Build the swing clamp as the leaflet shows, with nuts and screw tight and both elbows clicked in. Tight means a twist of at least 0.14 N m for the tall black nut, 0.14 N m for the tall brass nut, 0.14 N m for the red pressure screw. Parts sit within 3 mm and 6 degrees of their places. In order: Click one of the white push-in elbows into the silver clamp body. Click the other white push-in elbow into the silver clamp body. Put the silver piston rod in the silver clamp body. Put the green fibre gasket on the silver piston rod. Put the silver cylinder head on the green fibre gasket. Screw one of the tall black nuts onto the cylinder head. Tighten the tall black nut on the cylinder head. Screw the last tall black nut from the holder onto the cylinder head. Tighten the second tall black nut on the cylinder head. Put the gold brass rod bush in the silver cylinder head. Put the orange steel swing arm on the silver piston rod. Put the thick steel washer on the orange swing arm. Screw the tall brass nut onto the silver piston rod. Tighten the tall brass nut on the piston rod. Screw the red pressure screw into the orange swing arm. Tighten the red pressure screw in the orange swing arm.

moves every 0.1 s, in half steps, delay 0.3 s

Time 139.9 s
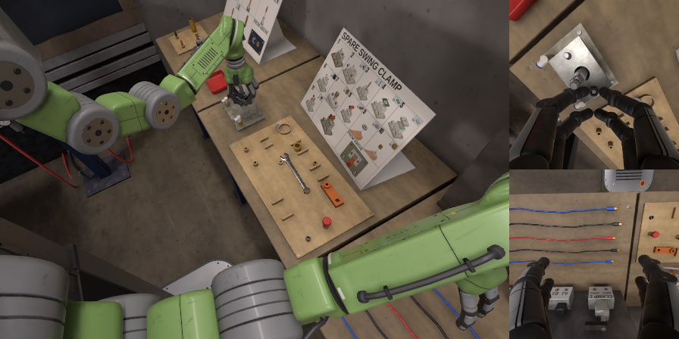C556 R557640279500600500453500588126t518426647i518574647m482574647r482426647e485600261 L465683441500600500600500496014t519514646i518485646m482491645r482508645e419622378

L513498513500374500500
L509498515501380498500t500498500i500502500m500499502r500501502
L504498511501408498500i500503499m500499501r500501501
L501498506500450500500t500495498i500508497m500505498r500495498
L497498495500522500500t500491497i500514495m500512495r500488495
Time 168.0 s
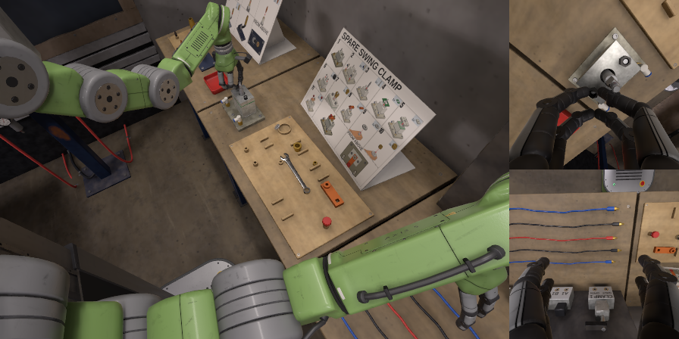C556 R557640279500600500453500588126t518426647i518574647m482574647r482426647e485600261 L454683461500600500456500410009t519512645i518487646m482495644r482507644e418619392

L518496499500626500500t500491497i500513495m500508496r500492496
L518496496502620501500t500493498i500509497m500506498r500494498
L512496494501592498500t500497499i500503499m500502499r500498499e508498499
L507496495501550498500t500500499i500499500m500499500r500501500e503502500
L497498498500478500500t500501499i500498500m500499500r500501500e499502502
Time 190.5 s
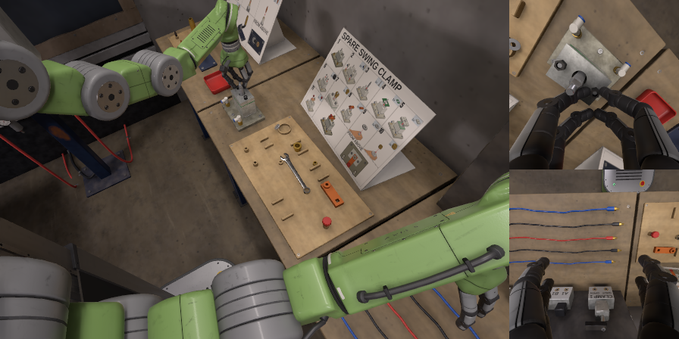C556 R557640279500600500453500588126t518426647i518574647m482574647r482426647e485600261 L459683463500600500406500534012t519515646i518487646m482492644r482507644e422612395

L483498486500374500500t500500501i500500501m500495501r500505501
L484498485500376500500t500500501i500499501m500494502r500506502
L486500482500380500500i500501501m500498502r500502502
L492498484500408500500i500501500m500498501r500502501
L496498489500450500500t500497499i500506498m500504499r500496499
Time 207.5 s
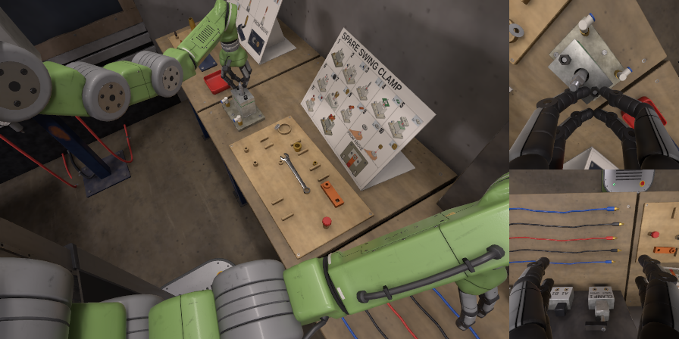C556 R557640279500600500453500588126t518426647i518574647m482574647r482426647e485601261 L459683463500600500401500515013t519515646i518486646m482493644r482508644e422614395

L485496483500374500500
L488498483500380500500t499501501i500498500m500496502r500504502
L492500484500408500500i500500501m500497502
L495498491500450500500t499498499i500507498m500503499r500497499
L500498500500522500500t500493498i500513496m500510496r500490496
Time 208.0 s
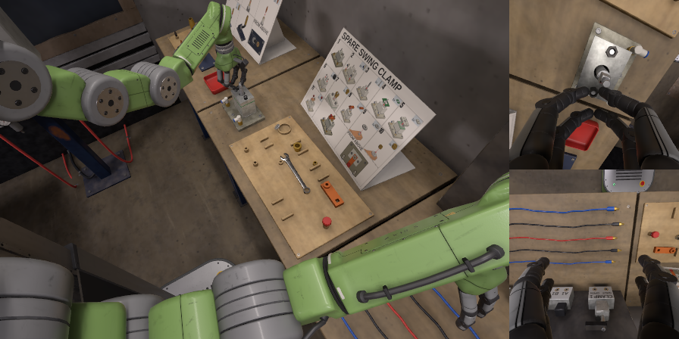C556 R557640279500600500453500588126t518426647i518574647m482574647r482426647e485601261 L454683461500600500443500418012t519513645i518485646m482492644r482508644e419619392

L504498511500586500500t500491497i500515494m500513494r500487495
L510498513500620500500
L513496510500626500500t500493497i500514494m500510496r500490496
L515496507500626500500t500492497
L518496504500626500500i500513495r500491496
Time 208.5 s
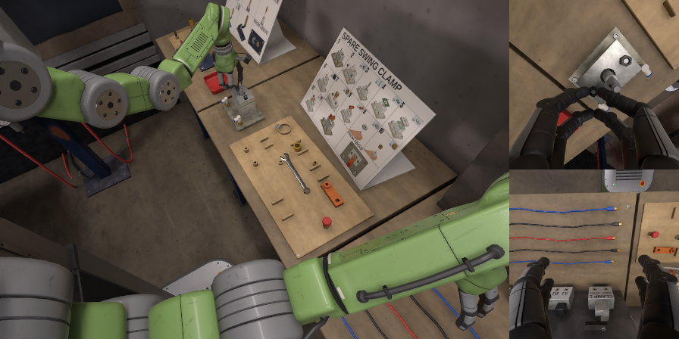C556 R557640279500600500453500588126t518426647i518574647m482574647r482426647e485601261 L454683461500600500457500410009t518511645i518486646m482494644r482506644e418619392

L518496499500628500500t500493497
L519496495501622498500t500495498i500509497m500507497r500493497
L513496493501592498500t500498499i500503499m500502499r500498499
L506498492500550500500t500499500i500499500m500499500r500501500
L495498496500478500500t500500499i500498500m500499500r500501500
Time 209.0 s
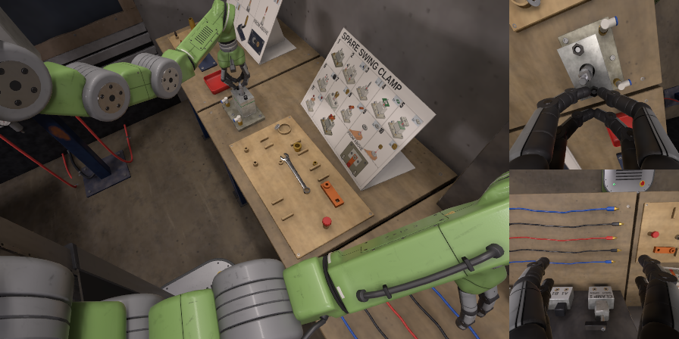C556 R557640279500600500453500588126t518426647i518574647m482574647r482426647e485601261 L458683463500600500401500511009t518512645i518487646m482494644r482506644e422613395

L486498499500414500500t500501500i500497500m500498500r500502500
L480498500500380500500t500501499
L480498497500374500500i500499500
L480498490500374500500i500501500
L483498486500374500500
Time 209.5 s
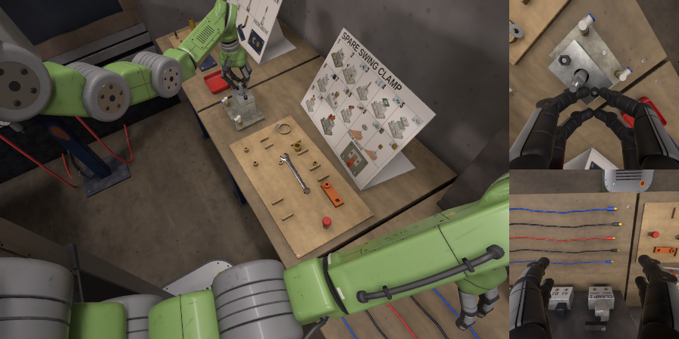C556 R557640279500600500453500588126t518426647i518574647m482574647r482426647e485601261 L459683463500600500401500515013t518514646i518485646m482492645r482508645e422614395

L485496483500374500500t500500501m500495501r500505501
L488498483500380500500i500502501m500497502r500503502
L492498484500408500500t500498502i500503501
L495498491500450500500t500501500i500501499m500499500
L499498502500522500500t500498499i500506497m500505498r500495498
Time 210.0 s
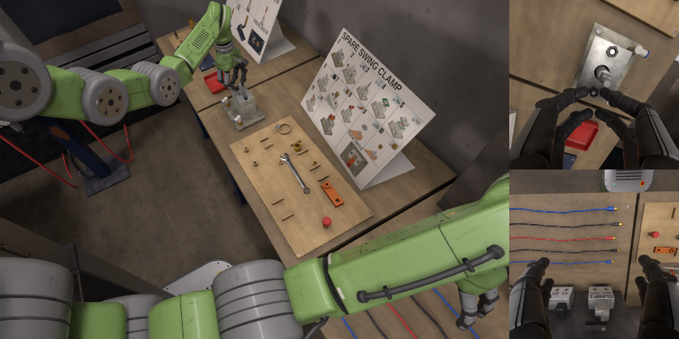C556 R557640279500600500453500588126t518426647i518574647m482574647r482426647e485601261 L454683461500600500443500418014t518515645i518485646m482491645r482510645e419619392

L503500510500586500500t500494497i500512495m500510496r500490496
L507498513500618500500t500492496i500515494m500512494r500488494
L511496511500626500500m500510495
L515496507500628500500t500493497i500514494m500509496r500491496
L518496504503626500500t500493498
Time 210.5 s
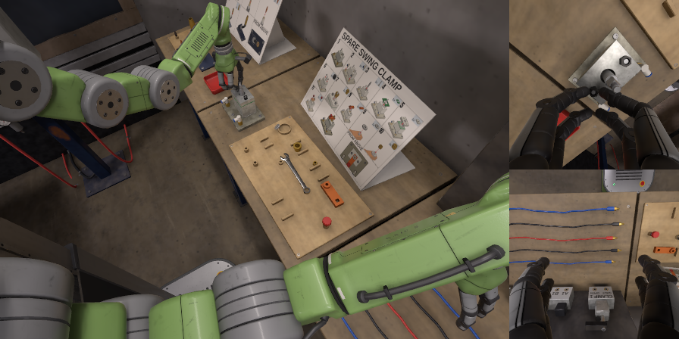C556 R557640279500600500453500588126t518426647i518574647m482574647r482426647e485601261 L454683461500600500456500410011t518513646i518486646m482492645r482508645e418619392

L520496498501626498500
L518496494500620500500t500494498i500510496m500507497r500493497
L512496494500592500500t500497499i500503499m500502499r500498499
L507496498503552500500t500500499i500498501m500499500r500501500
L498498503501480498500t499501499i500496501m500499500r500501500
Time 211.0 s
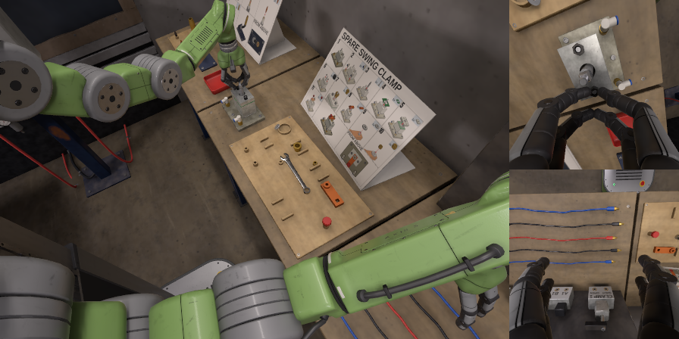C556 R557640279500600500453500588126t518426647i518574647m482574647r482426647e485601261 L458683463500600500400500499009t519512645i518488645m482494644r482506644e421614395

L486498505500414500500m500499500r500501500
L480498502500380500500
L478498496500374500500
L480498490500374500500t500499500
L483496486500374500500
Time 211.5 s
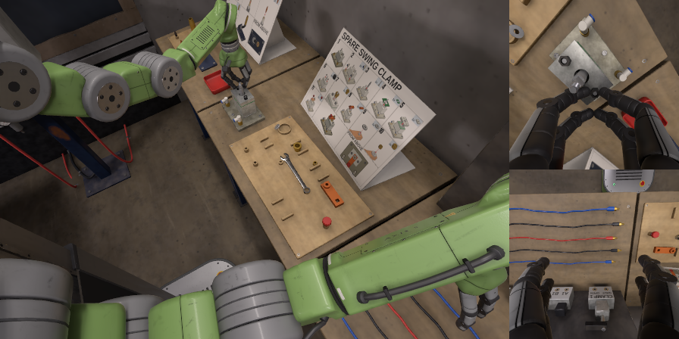C556 R557640279500600500453500588126t518426647i518574647m482574647r482426647e485601261 L459683463500600500401500515012t518514645i518486646m482493644r482508644e422613395

L485498483500374500500
L488498483500380500500t501503501m500496502r500504502
L492500484500408500500t500499500i500506498m500501500r500498500
L496498489500450500500t500495498i500512496m500507497r500492497
L500498500500522500500t500492497i500514495m500512495r500488495
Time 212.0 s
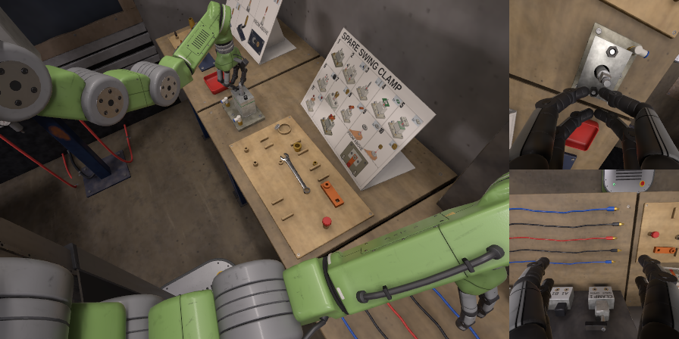C556 R557640279500600500453500588126t518426647i518574647m482574647r482426647e485601261 L454683461500600500443500418013t518514645i518485646m482492644r482508644e419619392

L503498510500586500500i500513495
L506498512500620500500t500494498i500514495r500491496
L511498509500628500500m500509496
L515498507502630501500i500513495
L515500507502630501500m500510496
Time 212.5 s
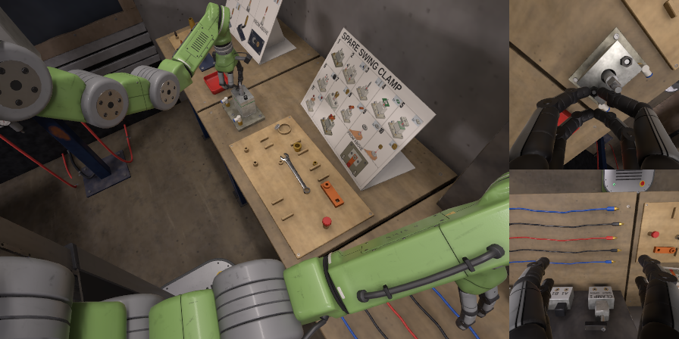C556 R557640279500600500453500588126t518426647i518574647m482574647r482426647e485601261 L454683461500600500457500410009t519512644i518487645m482494644r482506644e418619392

L515500504500630500500t499496499i500507498m500507498r500494498
L514504498500624500500t500499500i500501500m500502499r500498499
L510506497500594500500t500502501i500499500m500501499r500499499
L507506498502560501500t500503501i500498501m500500499r500500499
L504504498502530501500t500504501i500497500m500499499r500501499
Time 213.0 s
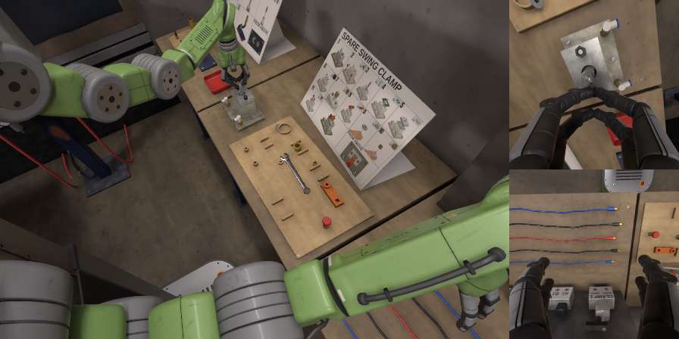C556 R557640279500600500453500588126t518426647i518574647m482574647r482426647e485601261 L458682463500600500400500499000t519508643i518492644m482494644r482506644e421614395

L500504497501514498500t500505502m500498500r500501500
L498506499i500498500m500499500
hold
Lt499505502
L497506498500498500500t499506502
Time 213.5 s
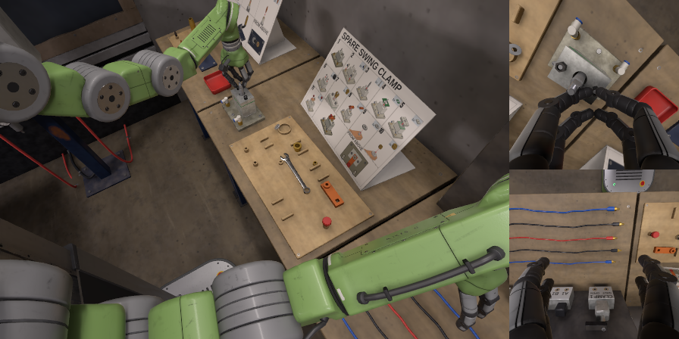C556 R557640279500600500453500588126t518426647i518574647m482574647r482426647e485601261 L460682462500600500411500545004t519509643i518489644m482493644r482508644e423613395

L496506499500482500500t499507502
L492504497500462500500t500507503
L489504494500444500500t500507503
L488504493500432500500t500505502
L489498494500426500500t500500501i500499501m500497501r500503501
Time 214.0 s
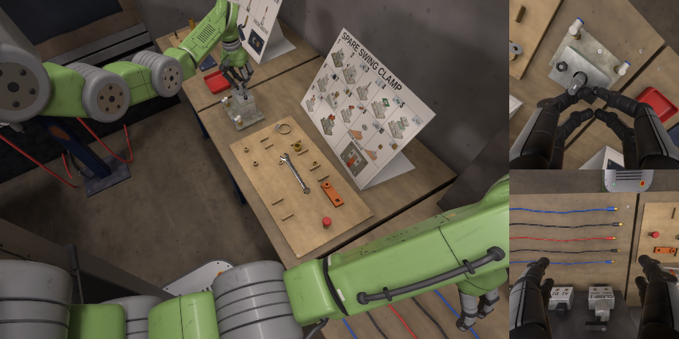C556 R557640279500600500453500588126t518426647i518574647m482574647r482426647e485601261 L460682462500600500409500541006t519511643i518489644m482492644r482508644e423613395

L489496494500426500500t500498500i500497501m500494501r500506501
L488496493500426500500i500496502m500493502r500507502
L489496491500424500500t500499500
L489498494500424500500t500501501m500496502r500503501
L491498495500426500500m500498501
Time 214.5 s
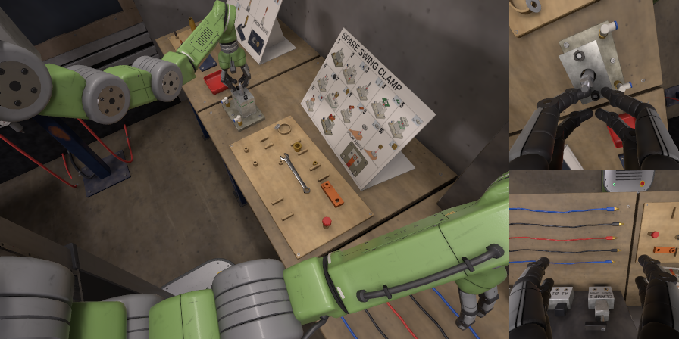C556 R557640279500600500453500588126t518426647i518574647m482574647r482426647e485601261 L458683462500600500401500484013t519516646i518488645m482490645r482511645e421616394

L489498494500426500500i500499500
L489498491500426500500
L489498491500426500500i500499500r500501500
L491496493502432501500
L492496494502446501500
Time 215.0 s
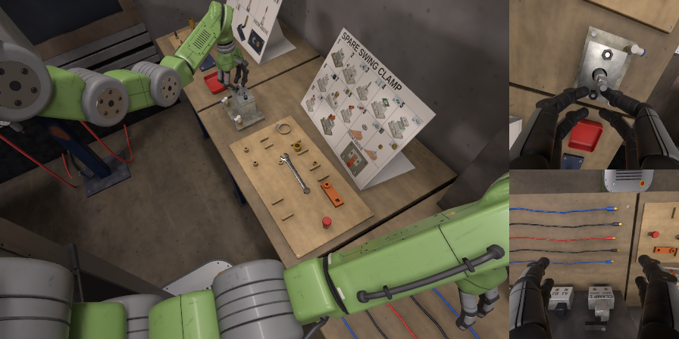C556 R557640279500600500453500588126t518426647i518574647m482574647r482426647e485601261 L455683460500600499438500422016t519517647i518484647m482484647r482516646e419619392

L494498495500462500500t500497500m500503500r500498500
L497498498500480500500t500495500m500505500r500496500
Lt500495500m500505500r500496500
L500498497t500495500m500505500r500496500
Lm500505500r500496500
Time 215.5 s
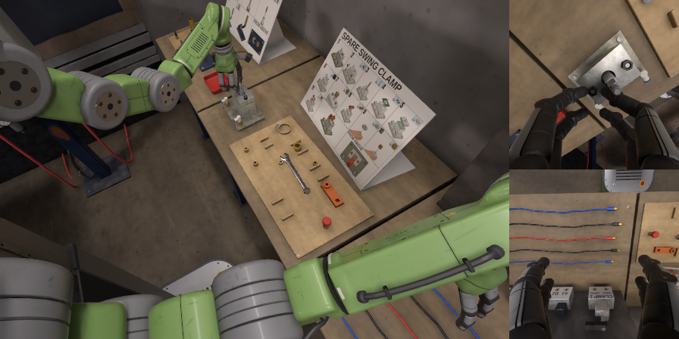C556 R557640279500600500453500588126t518426647i518574647m482574647r482426647e485601261 L454682459500600500479500402017t519516647i518483647m482485647r482516646e418621391

Lt500500499m500505500r500496500
Lt500501499m500505500r500495500
Lm500504500r500495500
Lr500495500
Lt500497499i500505498m500506497r500496498
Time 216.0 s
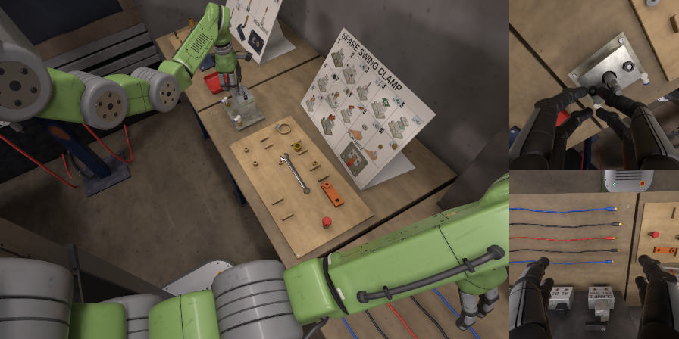C556 R557640279500600500453500588126t518426647i518574647m482574647r482426647e485601261 L454682459500600500482500402012t519511647i518483647m482493647r482510646e418621391

Lt500489496i500516494m500516491r500486492
Lt500481491i500526487m500527483r500475484
L498498499500504500500t500478488i500531483m500532479r500469480
L499498502500522500500t500480489i500527485m500530481r500471482
L500504503500544500500t500486492i500524487m500529482r500472483
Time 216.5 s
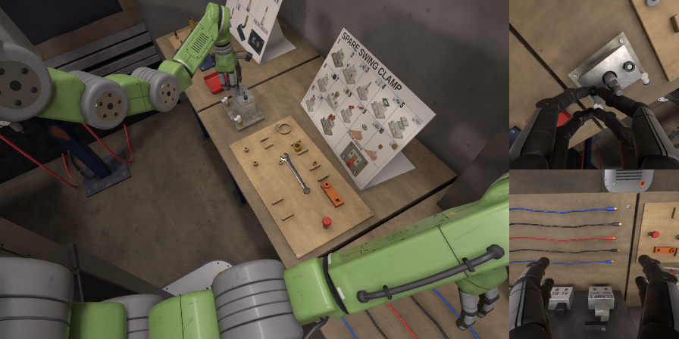C556 R557640279500600500453500588126t518426647i518574647m482574647r482426647e485601261 L454682459500600500482500402006t519509646i518488645m482496646r482506646e418621391

L502504504500556500500t499485492m500530481r500471482
L502504504500560500500t499484491i500526486m500531480r500470481
L503504502500560500500i500526485m500531479
L505504504499562502500
L506504502499562502500
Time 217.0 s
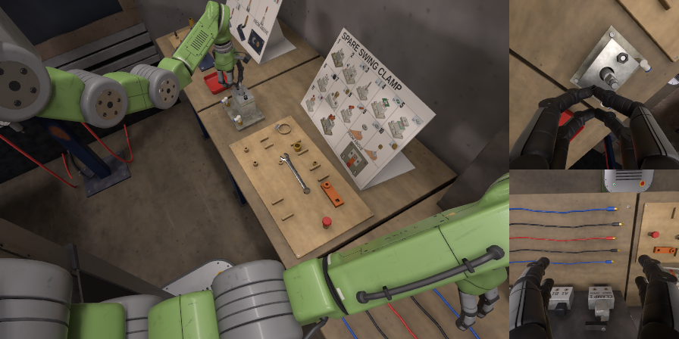C556 R557640279500600500453500588126t518426647i518574647m482574647r482426647e485601261 L454682461500600500449501414000t519505644i518491644m482496646r482506645e418619392

L504504501500560500500
L504504501500560500500
L506504502502562501500
L506504502502562501500
L506504502502556501500
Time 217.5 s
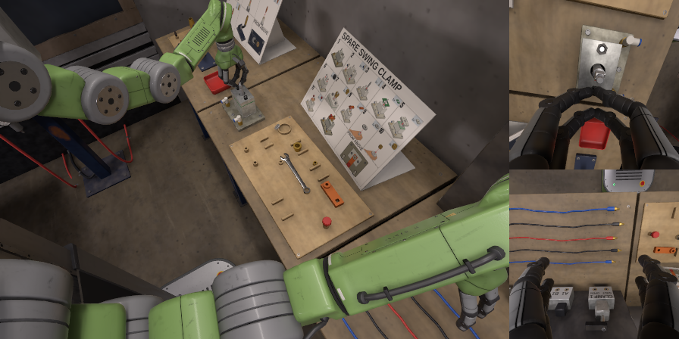C556 R557640279500600500453500588126t518426647i518574647m482574647r482426647e485601261 L456682462501600500413500451000t519506644i518490644m482496646r482506645e420616394

L502504504502536501500
L499504504501516498500
hold
hold
L497500500500500500500
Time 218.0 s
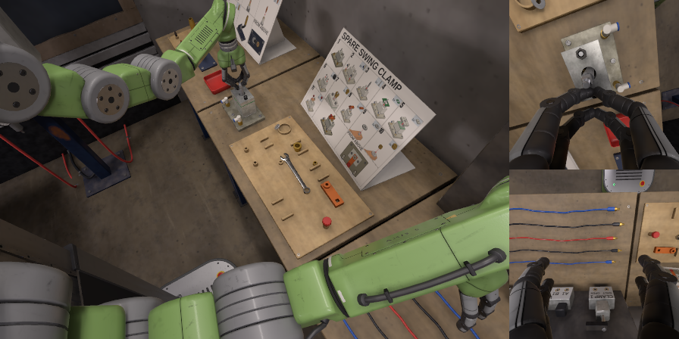C556 R557640278500600500453500588126t518426647i518574647m482574647r482426647e485601261 L458682462500600499401500486000t519506644i518492644m482496646r482506645e421614395

hold
hold
L498500503
hold
Lt499488493i500519489m500524484r500476485
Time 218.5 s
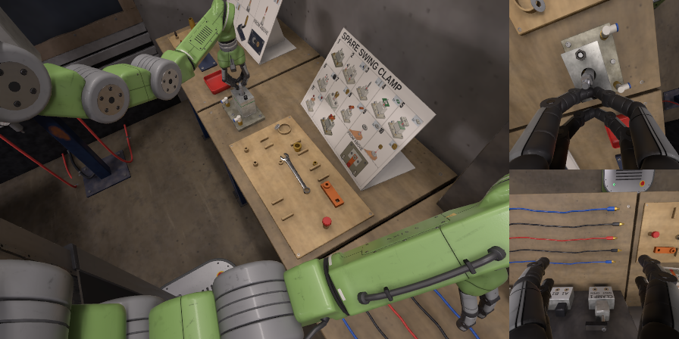C556 R557640279500600500453500588126t518426647i518574647m482574647r482426647e485601261 L458682462501600498401500487000t519505644i518493644m482496646r482506645e421615395

Lt499500499i500506497m500506495r500493495
Lt499510502i500493502m500489500r500509500
Lt499512503i500490503m500486501r500512501
Lt499512503r500511502
Lt500508502
Lt500502501r500502501
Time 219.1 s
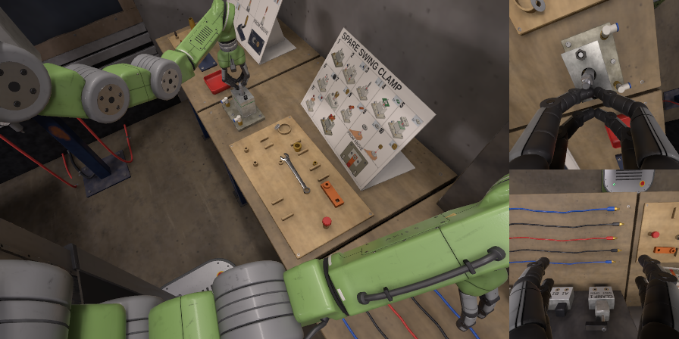C556 R557640279500600500453500588126t518426647i518574647m482574647r482426647e485601261 L458682462501600499401500487000t519507644i518493644m482494645r482507644e421614395

Lt500499500m500500501
Lt500497499m500501500
Lm500501500r500499500
hold
Lm500501500r500499500
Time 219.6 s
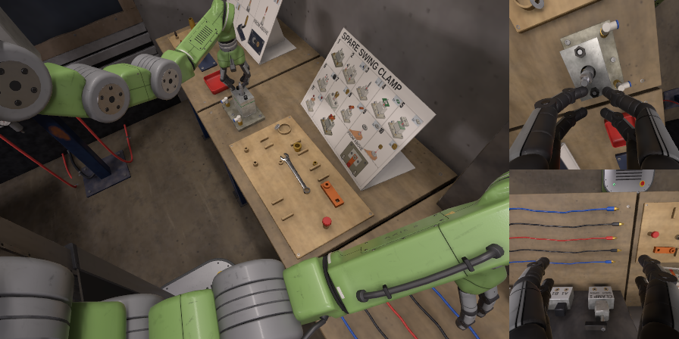C556 R557640279500600500453500588126t518426647i518574647m482574647r482426647e485601261 L458682463501600499401500487019t518519647i518483647m482482647r482518647e421615395

hold
L498498499
L497500500502500501500t500499500i500502500m500502500r500498500
L496502502t500496500i500505500m500505500r500495500
Lt500496500i500505500m500505500r500495500
Lt500496500i500505500m500505500r500495500
L498498496t500501500i500501500m500505500r500495500
